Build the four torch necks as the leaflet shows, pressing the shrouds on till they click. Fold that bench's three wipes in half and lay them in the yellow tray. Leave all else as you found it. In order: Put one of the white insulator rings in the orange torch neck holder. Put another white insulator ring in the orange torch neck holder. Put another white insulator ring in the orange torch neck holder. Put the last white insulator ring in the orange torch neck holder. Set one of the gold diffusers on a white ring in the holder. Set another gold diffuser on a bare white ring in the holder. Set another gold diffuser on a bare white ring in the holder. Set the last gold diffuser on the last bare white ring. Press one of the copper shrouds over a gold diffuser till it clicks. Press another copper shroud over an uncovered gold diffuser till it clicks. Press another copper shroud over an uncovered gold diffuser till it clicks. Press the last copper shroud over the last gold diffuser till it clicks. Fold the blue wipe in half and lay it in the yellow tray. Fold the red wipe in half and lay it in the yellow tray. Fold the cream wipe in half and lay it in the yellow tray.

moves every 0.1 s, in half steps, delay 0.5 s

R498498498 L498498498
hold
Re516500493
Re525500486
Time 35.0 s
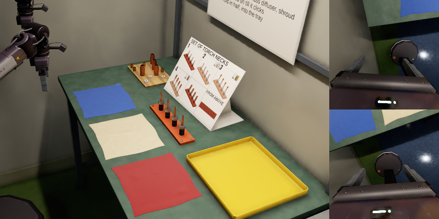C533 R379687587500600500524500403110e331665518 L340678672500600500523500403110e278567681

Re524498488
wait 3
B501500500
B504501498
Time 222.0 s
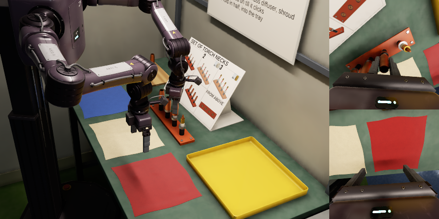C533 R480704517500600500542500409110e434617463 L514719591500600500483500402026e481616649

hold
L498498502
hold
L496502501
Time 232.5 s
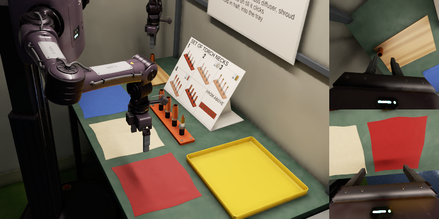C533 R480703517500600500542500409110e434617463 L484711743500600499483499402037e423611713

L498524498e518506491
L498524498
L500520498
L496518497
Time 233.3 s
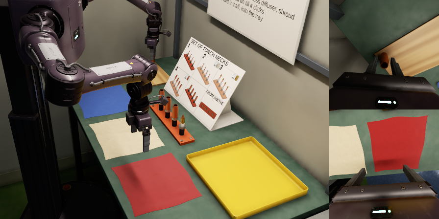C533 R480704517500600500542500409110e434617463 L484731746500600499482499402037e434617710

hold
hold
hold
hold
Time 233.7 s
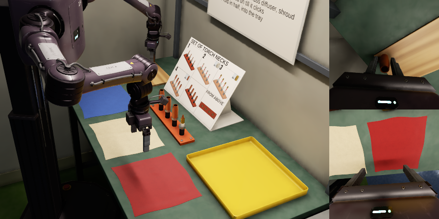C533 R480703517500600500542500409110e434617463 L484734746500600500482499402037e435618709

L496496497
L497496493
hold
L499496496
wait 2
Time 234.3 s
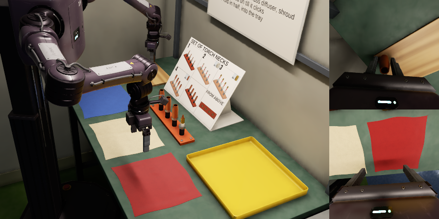C533 R480704517500600500542500409110e434617463 L484734746500600500482500402037e436619709

L494496499500500500497
hold
L494496499
L496498499500500500497
hold
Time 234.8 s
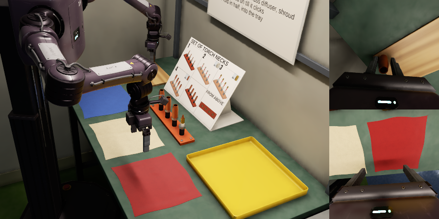C533 R480704517500600500542500409110e434617463 L484734745500600500482500402037e435618709

L498498498502500500497
hold
hold
hold
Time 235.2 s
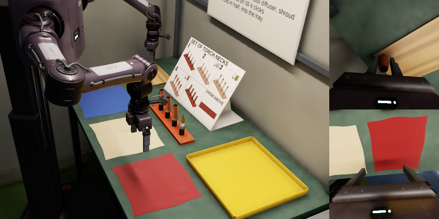C533 R480704517500600500542500409110e434617463 L484734746500600499482499402031e435618709

L496496499500500498497
hold
L498498498500500500497
hold
hold
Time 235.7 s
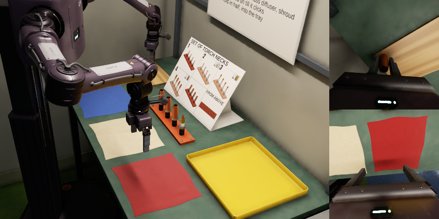C533 R480704517500600500542500409110e434617463 L484734746500600500482500402028e435618709

L498498498
hold
hold
L498488498
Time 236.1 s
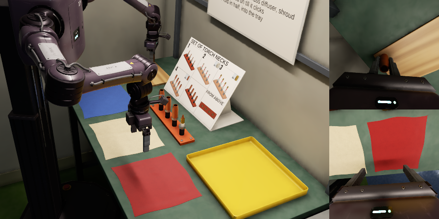C533 R480703517500600500542500409110e434617463 L484734746500600500482500402025e434618709

L498474498
L496454497
L496434497
L496418497
L497412495
L499422482
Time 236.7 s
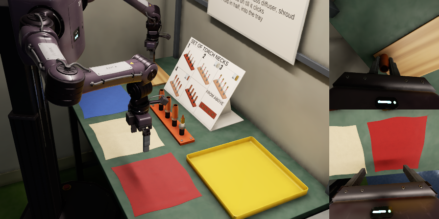C533 R480704517500600500542500409110e434617463 L484733746500600500482500402025e434618710

L500438464
L501462437
L501482417
L502488409
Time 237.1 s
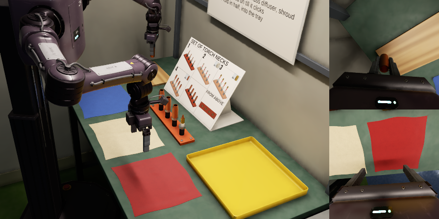C533 R480704517500600500542500409110e434617463 L484720746500600500482500402025e427613712

L502490409
L501492407
L500492409
L501490407
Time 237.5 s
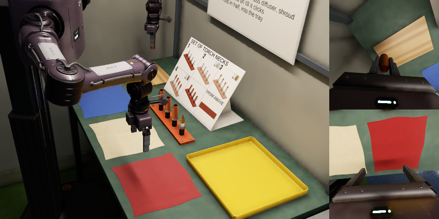C533 R480704517500600500542500409110e434617463 L484707738500600500482500402025e418611714

L501490407
L501490407
L502490409
L502492409
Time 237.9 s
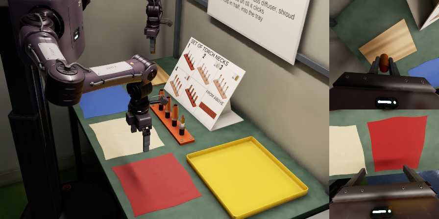C533 R480704517500600500542500409110e434617463 L485705718500600501482501402025e415611715

Re502500500 L500492409e545490490
L501490407e551490489
L503490407e555492486
L500492409e560492480
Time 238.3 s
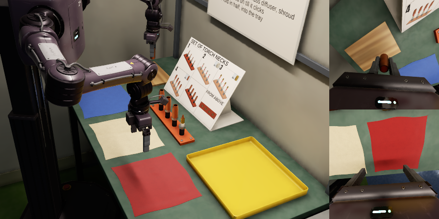C533 R480704517500600500542500409110e434617463 L485703697500600501482501402025e418610714

L506490410e566492473
L514494411e573492466
L522496412e578492459
L527498416e580496449
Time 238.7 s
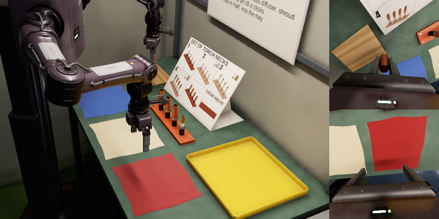C533 R480704517500600500542500409110e434617463 L486702677500600500482500402025e427609713

L529500416e577496447
L531500416
L532500414
L531500416
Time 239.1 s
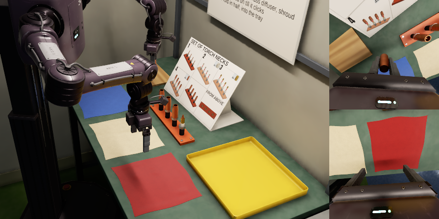C533 R480704517500600500542500409110e434617463 L488701657500600500482500402025e441607707

L531500416
L531500416e554500426
L531500416e549488417
L531500416e544484414
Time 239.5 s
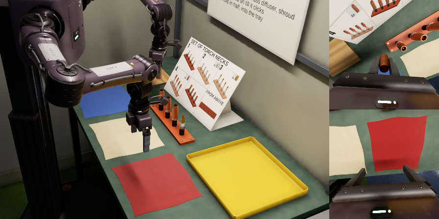C533 R480703517500600500542500409110e434618463 L495701638500600500482500402025e458607695

L533498419e536496411
L533498419e530504412
L531498418e524508411
L531498418e519506408
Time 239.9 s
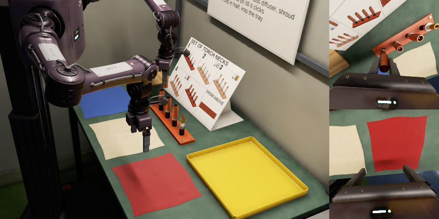C533 R480704517500600500542500409110e434617463 L503701619500600500482500402025e471607680

L531502420
L527500428
L523498439
L516498458
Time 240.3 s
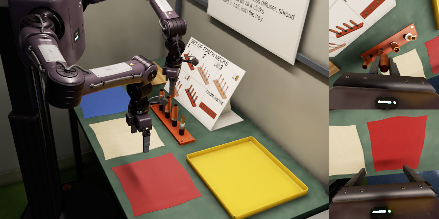C533 R480704517500600500542500409110e434618463 L511702600499600501482500402025e479606660

L508498477
L501498492
hold
hold
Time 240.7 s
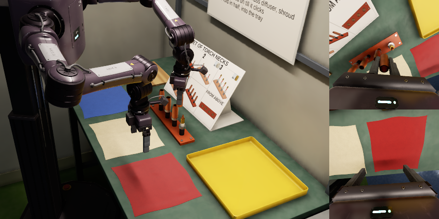C533 R480704517500600500542500409110e434617463 L518702581499600500482500402025e482607641

hold
hold
hold
hold
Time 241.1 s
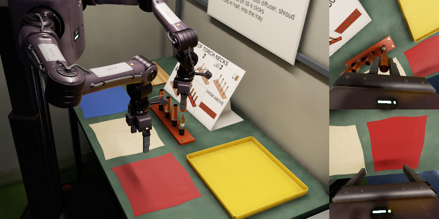C533 R480704517500600500542500409110e434617463 L521702574500600500482500402025e481609633

L499498506
L499500508
hold
hold
hold
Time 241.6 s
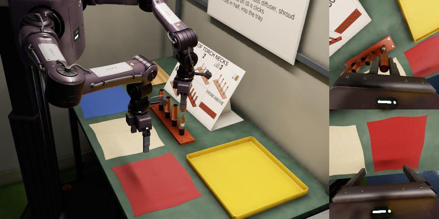C533 R480704517500600500542500409110e434617463 L521702574500600500482500402025e481609633

L497506504
L499516504
L499522504
L497524504
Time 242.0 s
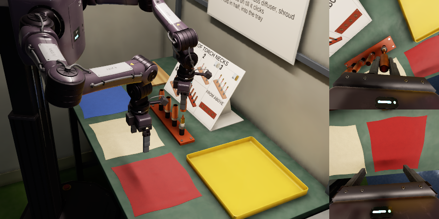C533 R480704517500600500542500409110e434617463 L521703575500600500482500402025e482609633

L496518501
L496512501
hold
hold
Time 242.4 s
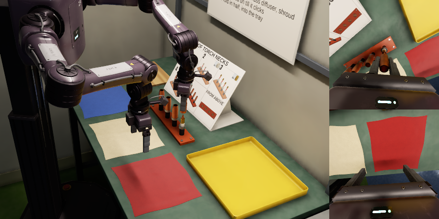C533 R480704517500600500542500409110e434617463 L521705575500600500482500402025e481610633

hold
L499500504
L499504504
L498508502
